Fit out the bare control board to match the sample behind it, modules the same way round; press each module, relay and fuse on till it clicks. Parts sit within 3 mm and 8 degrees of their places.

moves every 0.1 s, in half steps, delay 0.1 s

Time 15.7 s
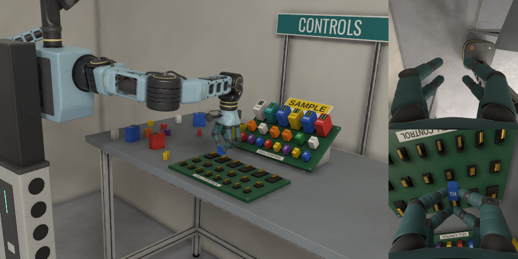C517 R530617571499600502440498580009t519487630i519512630m481505627r481495627e476560516 L343584704500600500578500437035t519525631i519475631m481475631r481525631e278559677

R560500346498480500500
R556504350498482498500
R553508356498486498500
R544520377
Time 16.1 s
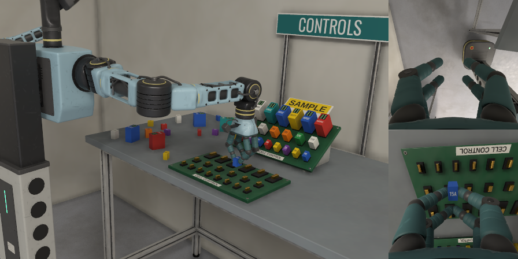C517 R539617545499600502432498573009t519487630i519512630m481505627r481495627e471562511 L343584704500600500578500437035t519525631i519475631m481475631r481525631e278559677

R535530400496494498500
R520538436
R510538467
R502526488
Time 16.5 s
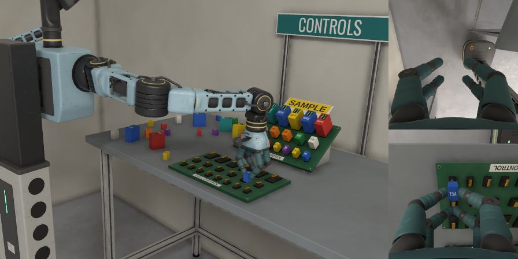C517 R544624532499600501430499571009t519487630i519512630m481505627r481495627e471562511 L344584704500600500578500437035t519525631i519475631m481475631r481525631e278559677

hold
R498502498
hold
hold
hold
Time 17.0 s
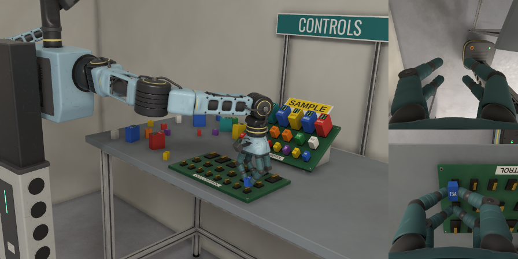C517 R544625532500600501430499571009t519487630i519512630m481505627r481495627e471562511 L344584704500600500578500437035t519525631i519475631m481475631r481525631e278559677

hold
hold
R496498501
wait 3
R498502504502500502500
R497504506504500502500
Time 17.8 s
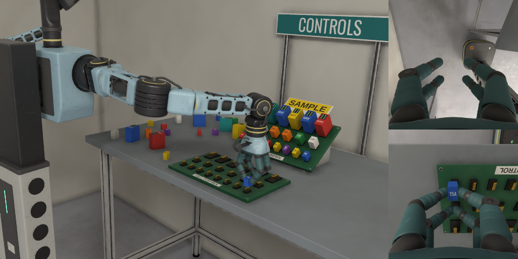C517 R544625532500600501430499571009t519487630i519512630m481505627r481495627e471562511 L343584704500600500578500437035t519525631i519475631m481475631r481525631e278559677

R497506506
R496508501
R496514499
R496520499
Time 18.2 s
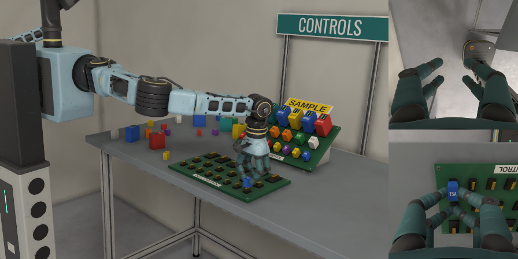C517 R544626533499600502430497571009t519487630i519512630m481505627r481495627e471562511 L344584704500600500578500437035t519525631i519475631m481475631r481525631e278559677

R498524500
R498528500
R500524500
hold
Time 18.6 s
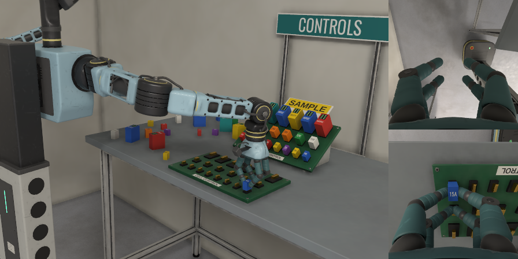C517 R543629533499600502430498571009t519487629i519512630m481505627r481495627e472561512 L343584704500600500578500437035t519525631i519475631m481475631r481525631e278559677

hold
R498512498502502500500
hold
hold
R498508500t500517493i500472484m500479487r500521487
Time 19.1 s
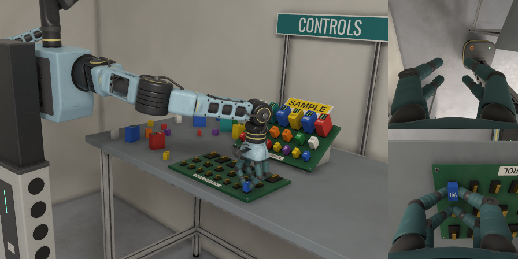C517 R544630533498600502430497572009t519487629i519512630m481505627r481495627e472561512 L343584704500600500578500437035t519525631i519475631m481475631r481525631e278559677

R498504500t500506498i500490496m500493496r500507496
R498502500t500499500i500501500m500501500r500499500
R498498500
R498484500t500498500i500503500m500502500r500498500e498510498
R498466502t500497500i500504500m500504500r500496500e495506495
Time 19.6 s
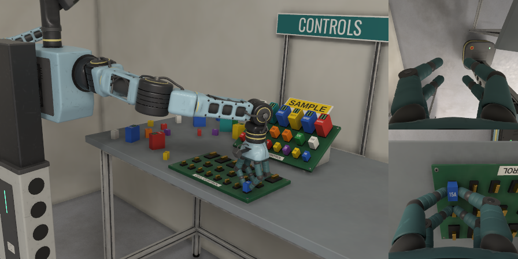C517 R544630533498600502431497572013t519485630i519514630m481507628r481493628e472562512 L343584704500600500578500437035t519525631i519475631m481475631r481525631e278559677

R489450511t500492500i500508500m500511501r500489501
R473446525500498500500t500493501i500506501m500512503r500488503
R449454552500492500500t500496501m500511503r500489503
R425466579500486500500i500502501m500507502r500493502
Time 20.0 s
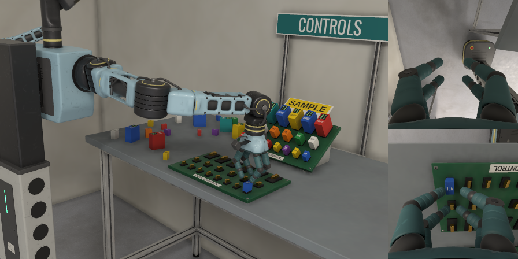C517 R541622536499600503430497571027t519477630i519521631m481517630r481483630e469562510 L343584704500600500578500437035t519525631i519475631m481475631r481525631e278559677

R407480599500482500500e472508480
R397490608500478500500i500501500e478508485
R393498613500476502500e489504493
R391500613500474502500m500501500r500499500e502502502 L498500500
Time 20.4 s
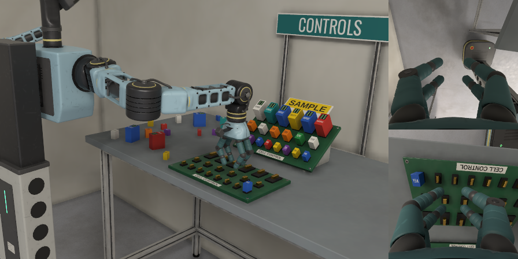C517 R526619553500600502423499563028t519477631i519522631m481522631r481478631e465563507 L343584704500600500578500437035t519525631i519475631m481475631r481525631e278559677

R390502615500476502500e511500507
R390502615502476502500
R390504615502476502500
R391504613502474502500
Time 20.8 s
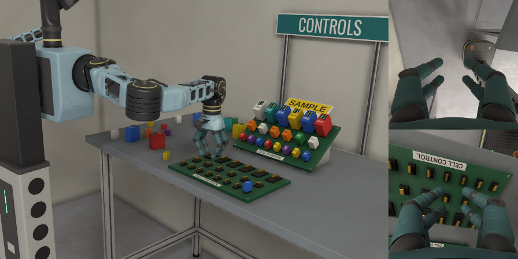C517 R508619573500600500414500552029t519477631i519522631m481522631r481478631e468562509 L343584704500600500578500437035t519525631i519475631m481475631r481525631e278559677

R391506613500474502500
R391506613500474502500
R393510609502476502500
R400514602502480502500
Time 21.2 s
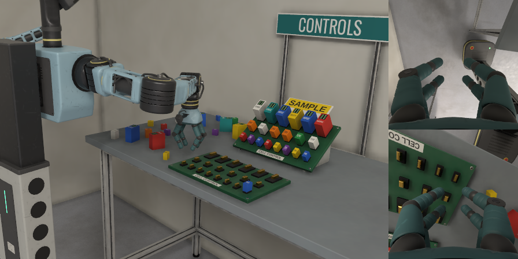C517 R491620592500600499408501538029t519477631i519522631m481522631r481478631e479559519 L343584704500600500578500437035t519525631i519475631m481475631r481525631e278559677

R414522586502486502500
R433530568502490502500
R456534543
R475534523
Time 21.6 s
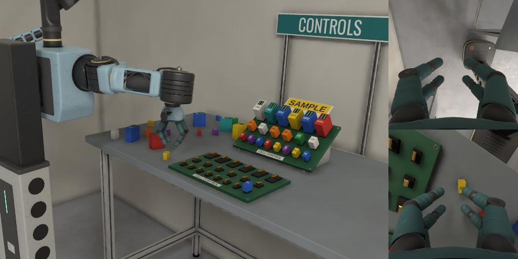C517 R476625608500600499405500530029t519477631i519522631m481522631r481478631e489558533 L343584704500600500578500437035t519525631i519475631m481475631r481525631e278559677

R489524509
hold
hold
R498500498
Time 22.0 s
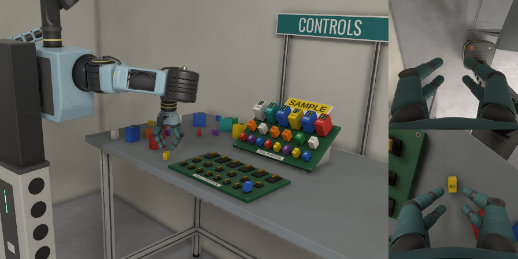C517 R475628609499600500405499530029t519477631i519522631m481522631r481478631e489558535 L343584704500600500578500437035t519525631i519475631m481475631r481525631e278559677

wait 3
R500500498
hold
hold
R499514496
R499528496500500498500
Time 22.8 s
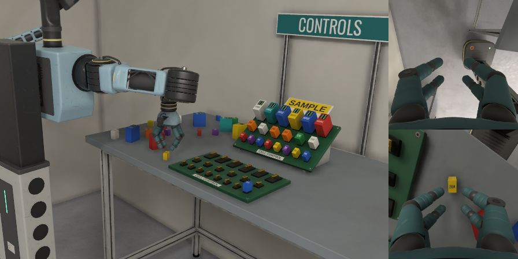C517 R475628609499600500405499530029t519477631i519522631m481522631r481478631e489558535 L343584704500600500578500437035t519525631i519475631m481475631r481525631e278559677

R499534496
R499528496t500505500i500494500m500494500r500506500
R498516498t500511500i500488500m500488500r500512500
R498508498t500505500i500496500m500496500r500504500
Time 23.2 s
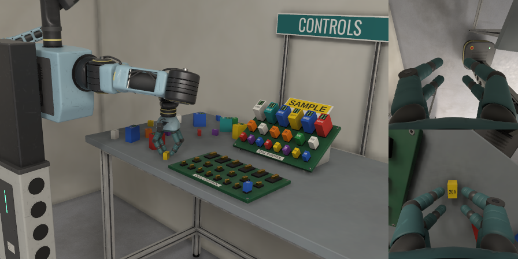C517 R475633609500600500405500530020t519482631i519518631m481518631r481482631e490559536 L343584704500600500578500437035t519525631i519475631m481475631r481525631e278559677

Rt500507498i500488496m500489496r500512496
Rt500515493i500476488m500476488r500524488
R500500498t500524487i500465478m500465478r500534478
Rt500524487i500466478r500528481
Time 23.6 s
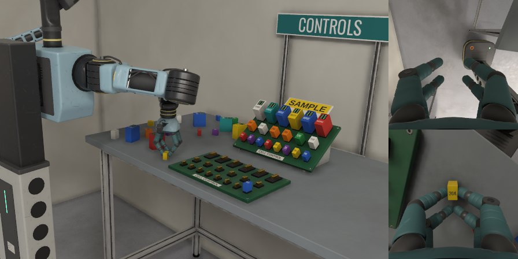C517 R475634609500600500405500530010t519487630i519512630m481505627r481495627e490559536 L343584704500600500578500437035t519525631i519475631m481475631r481525631e278559677

Rm500474482
R498496498i500466478m500475483
R498484498
R503468494
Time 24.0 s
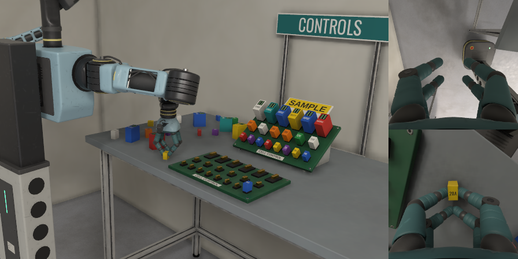C517 R475633609500600500405500530009t519487629i519513630m481505627r481495627e490559536 L343584704500600500578500437035t519525631i519475631m481475631r481525631e278559677

R519452478500502500500
R538446458500506500500
R563448430500512500500
R583456406498520500500e434512403
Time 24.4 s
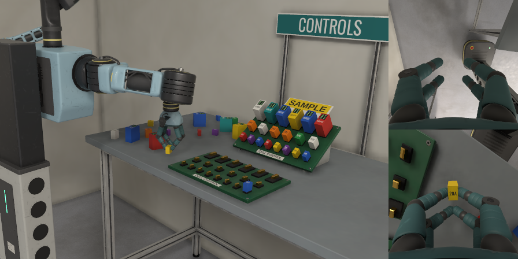C517 R481625603500600501406500533009t519487629i519513630m481505627r481495627e485558527 L343584704500600500578500437035t519525631i519475631m481475631r481525631e278559677

R597466391498524500500e423520405
R601474386498528500500e426524420
R603478386500528500500e431522437
R604484384498528498500
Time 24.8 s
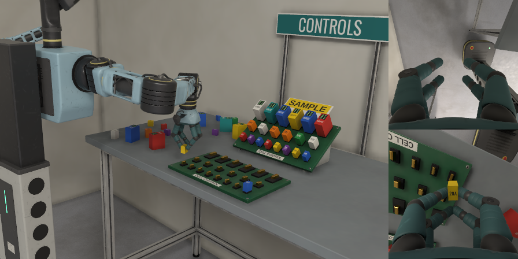C517 R497619584500600501412499547009t519487629i519513630m481505627r481495627e472562512 L343584704500600500578500437035t519525631i519475631m481475631r481525631e278559677

R606486383498528498500
R606488381498528498500
R606492381498528498500e478504485
R606496383498528498500e489504493
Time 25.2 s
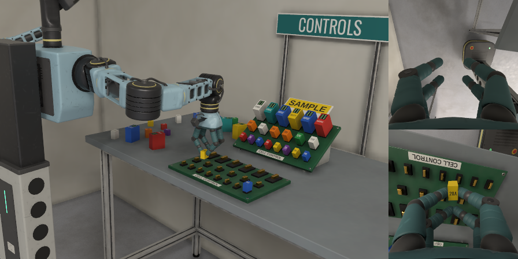C517 R518617561500600501422499562009t519487629i519513630m481505627r481495627e465563507 L343584704500600500578500437035t519525631i519475631m481475631r481525631e278559677

R601502386498526498500e498508500
R594510393498524498500
R578524411498518498500
R561534431
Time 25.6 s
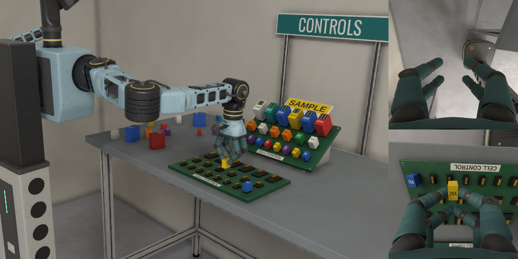C517 R532619546500600501430499571009t519487629i519513630m481505627r481495627e465564507 L343584704500600500578500437035t519525631i519475631m481475631r481525631e278559677

R538538458
R517534478497502496500
R505524491
hold
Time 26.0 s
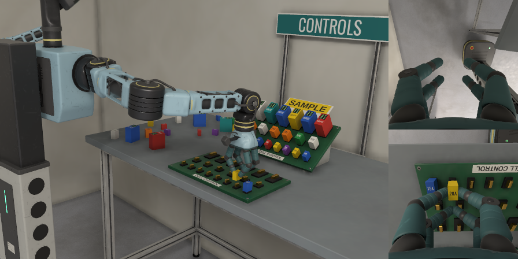C517 R537625540501600500431500572009t519487629i519513630m481505627r481495627e467563508 L344584704500600500578500437035t519525631i519475631m481475631r481525631e278559677

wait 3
R498498500
R498498502
hold
R496498501
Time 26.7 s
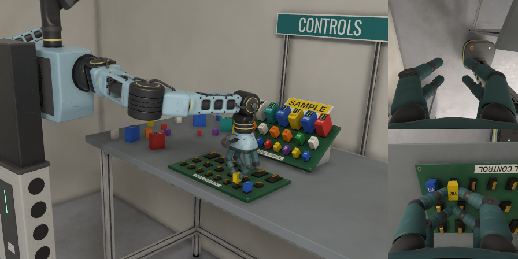C517 R537625540501600500431501572009t519487629i519513630m481505627r481495627e467563508 L343584704500600500578500437035t519525631i519475631m481475631r481525631e278559677

hold
R498498500
hold
Rt500522489i500465477
R500500500504500502500
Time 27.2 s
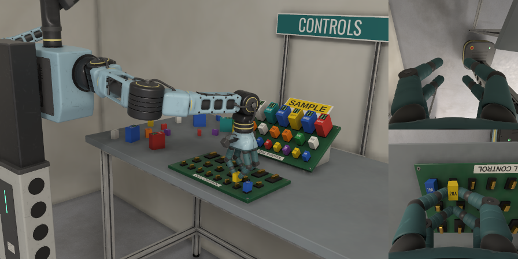C517 R537625541501600500431501572009t519487629i519513630m481505627r481495627e467563508 L343584704500600500578500437035t519525631i519475631m481475631r481525631e278559677

R500502498507500505500
R500504498507500505500
R500506498
R500510498
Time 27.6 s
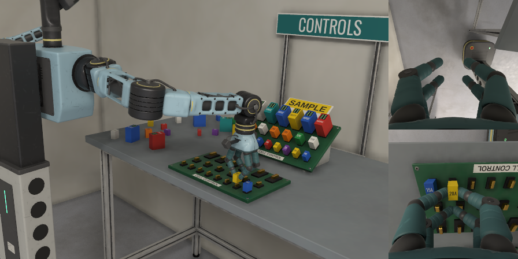C517 R537626541499600503431497572009t519487629i519512630m481505627r481495627e467563509 L343584704500600500578500437035t519525631i519475631m481475631r481525631e278559677

R498516498
R498522500
R498526500
R498526498
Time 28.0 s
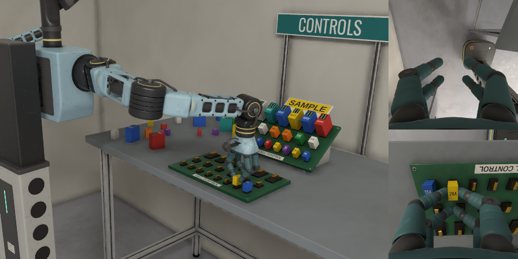C517 R537629541499600503431497572009t519487629i519512630m481505627r481495627e468563509 L343584704500600500578500437035t519525631i519475631m481475631r481525631e278559677

R498522498
hold
hold
hold
R500506498t500511496i500481491m500486493r500514493
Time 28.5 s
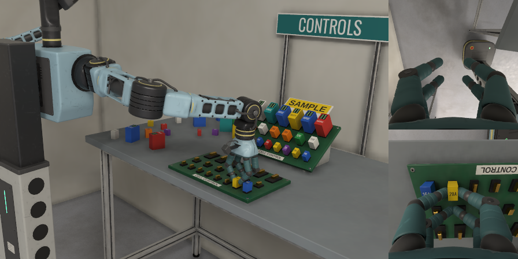C517 R537630541499600503431497572009t518487629i519512630m481505627r481495627e468563509 L343584704500600500578500437035t519525631i519475631m481475631r481525631e278559677

R500502498t500501500i500501500m500499500r500499500
R500500498t500498500i500502500m500502500r500498500
R500496500t500498500
R498480500
R496460503
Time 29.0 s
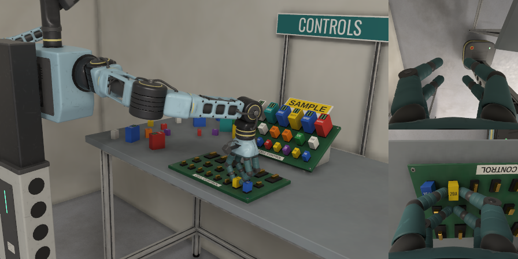C517 R537629540499600503431497572015t518485630i519516630m481507627r481492627e468563509 L344584704500600500578500437035t519525631i519475631m481475631r481525631e278559677

R489446521e496504498
R480444544500502500500t500494500i500505500m500508501r500492501
R465456584500504500500t500492501i500509501m500514503r500486503
R453470617500508500500t500492501i500509501m500515503r500485503
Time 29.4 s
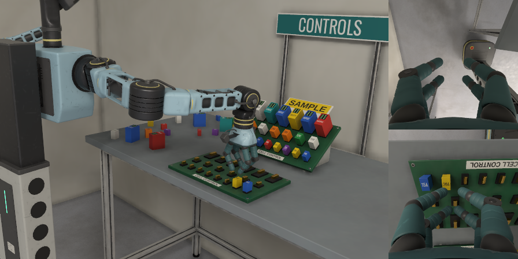C517 R534620547499600503432497573022t518480630i519519630m481513628r481487628e468563509 L343584704500600500578500437035t519525631i519475631m481475631r481525631e278559677

R442484640500510502500t500495501m500511502r500489502
R437492647500512502500i500504500m500507501r500493501
R430498650500514502500m500504501r500496501
R428498650502516500500
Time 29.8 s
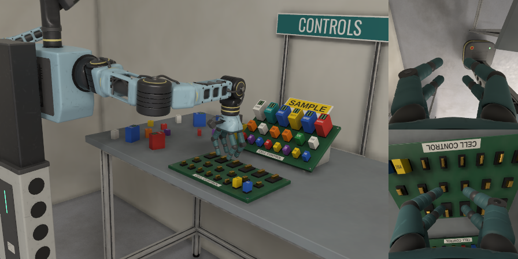C517 R523618575500600502438498578034t518475631i519525631m481524631r481476631e474561514 L343584704500600500578500437035t519525631i519475631m481475631r481525631e278559677

R423500647502516502500
R419500645502514502500m500501500
R415500644500514502500
R413500642500514500500
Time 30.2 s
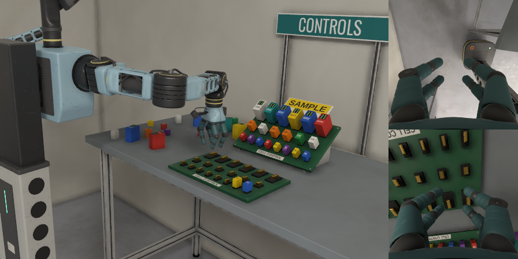C517 R510618600500600501445499584034t518475631i519525631m481525631r481475631e484558526 L343584704500600500578500437035t519525631i519475631m481475631r481525631e278559677

R409498642502516500500e553476608 Le500500502
R406498637502516500500e546472615
R402498635502516500500
R400498632500514502500
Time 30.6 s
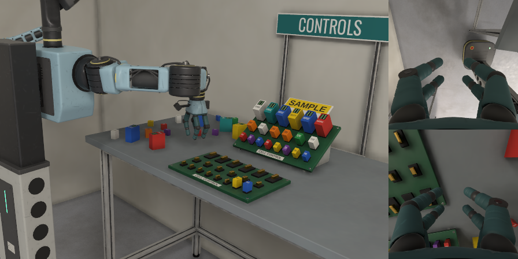C517 R497618622500600501452499588034t518475631i519525631m481525631r481475631e493554545 L343584704500600500578500437035t519525631i519475631m481475631r481525631e279559677

R397500630500514502500
R393500627502514502500e503482648
R389500625502516500500
R387500623502516500500
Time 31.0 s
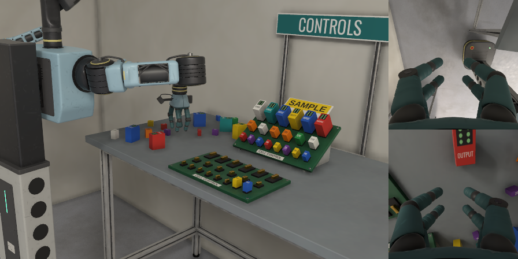C517 R479618644500600500460500592034t518475631i519525631m481525631r481475631e495550570 L343584704500600500578500437035t519525631i519475631m481475631r481525631e279559677

R388502619502514500500
R391506611502510500500
R403516594502508500500e451506615
R420526576
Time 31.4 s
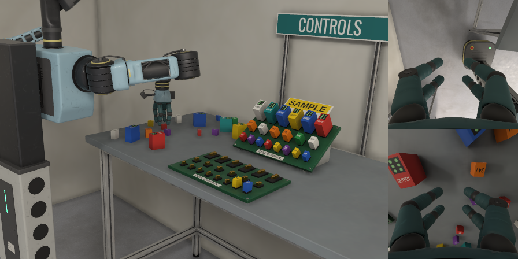C517 R461619664500600499467501594034t518475631i519525631m481525631r481475631e488551594 L343584705500600500578500437035t519525631i519475631m481475631r481525631e278559677

R447534550
R470536526
R489524511
hold
